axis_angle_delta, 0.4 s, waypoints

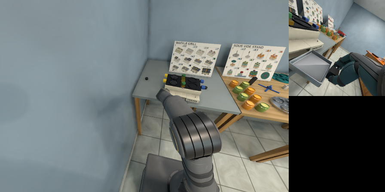R 458 14 44, 26 -20 -94, -2 -98 21, 19, tips 12 22 104, 21 53 106, 5 53 105. Base. Camera 19 177 563, 69 15 -71, 21 -98 0

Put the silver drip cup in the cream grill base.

position: 0.0 0.0 -0.8; rotation: 0.09 -0.16 -0.98 0.5; gripper: 0.4; thumb: 0.3 2.2 -0.7; index: -0.2 -1.3 -0.4; middle: 0.0 -0.7 -0.2
